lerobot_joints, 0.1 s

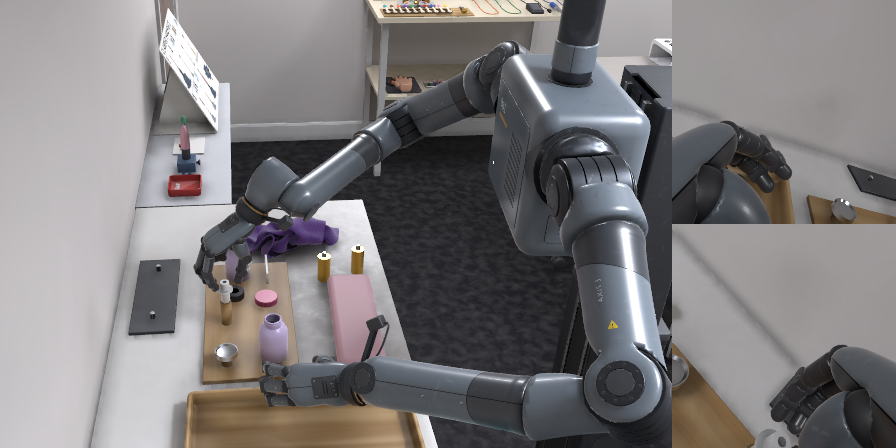R joints 37 43 -56 98 29 -56 43, 615 -104 116, 0 -1 -100, 94 34 0, 30, tips 17 23 123, 26 70 125, 6 70 124, -13 40 66. L joints -5 68 -28 115 -165 7 -68, 474 166 133, 29 -82 -50, -94 -34 0, 68, tips 17 -4 123, 27 -89 125, 6 -89 125, -16 -89 121. Torso joints 754. Base. Camera 439 1154 1002, -2 -86 -51, -100 1 2
{"right_j1.pos": 36.5, "right_j2.pos": 42.8, "right_j3.pos": -55.5, "right_j4.pos": 98.1, "right_j5.pos": 29.2, "right_j6.pos": -55.9, "right_j7.pos": 42.9, "right_grip.pos": 31, "right_thumb_x.pos": 16.6, "right_thumb_y.pos": 23.3, "right_thumb_z.pos": 123.5, "right_index_x.pos": 25.6, "right_index_y.pos": 69.7, "right_index_z.pos": 124.6, "right_middle_x.pos": 5.6, "right_middle_y.pos": 70.0, "right_middle_z.pos": 124.4, "right_ring_x.pos": -13.1, "right_ring_y.pos": 40.2, "right_ring_z.pos": 66.4, "left_j1.pos": -5.3, "left_j2.pos": 68.4, "left_j3.pos": -28.4, "left_j4.pos": 115.3, "left_j5.pos": -164.6, "left_j6.pos": 7.2, "left_j7.pos": -68.1, "left_grip.pos": 71, "left_thumb_x.pos": 16.9, "left_thumb_y.pos": -4.5, "left_thumb_z.pos": 123.4, "left_index_x.pos": 27.4, "left_index_y.pos": -88.8, "left_index_z.pos": 124.6, "left_middle_x.pos": 5.6, "left_middle_y.pos": -89.2, "left_middle_z.pos": 124.6, "left_ring_x.pos": -16.4, "left_ring_y.pos": -89.5, "left_ring_z.pos": 121.0, "t1.pos": 754.1, "forward.pos": 0.0, "left.pos": 0.0, "turn_left.pos": 0.0}

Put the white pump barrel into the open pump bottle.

{"right_j1.pos": 36.2, "right_j2.pos": 42.3, "right_j3.pos": -55.7, "right_j4.pos": 97.4, "right_j5.pos": 28.7, "right_j6.pos": -55.3, "right_j7.pos": 43.0, "right_grip.pos": 31, "right_thumb_x.pos": 16.9, "right_thumb_y.pos": 23.8, "right_thumb_z.pos": 123.2, "right_index_x.pos": 25.2, "right_index_y.pos": 69.8, "right_index_z.pos": 124.6, "right_middle_x.pos": 5.6, "right_middle_y.pos": 69.8, "right_middle_z.pos": 124.1, "right_ring_x.pos": -13.2, "right_ring_y.pos": 40.2, "right_ring_z.pos": 65.8, "left_j1.pos": -5.4, "left_j2.pos": 68.4, "left_j3.pos": -28.3, "left_j4.pos": 115.3, "left_j5.pos": -164.7, "left_j6.pos": 7.2, "left_j7.pos": -68.1, "left_grip.pos": 71, "left_thumb_x.pos": 17.0, "left_thumb_y.pos": -4.4, "left_thumb_z.pos": 123.4, "left_index_x.pos": 27.0, "left_index_y.pos": -89.1, "left_index_z.pos": 124.2, "left_middle_x.pos": 5.6, "left_middle_y.pos": -89.4, "left_middle_z.pos": 124.6, "left_ring_x.pos": -16.5, "left_ring_y.pos": -89.3, "left_ring_z.pos": 121.0, "t1.pos": 754.1, "forward.pos": 0.0, "left.pos": 0.0, "turn_left.pos": 0.0}
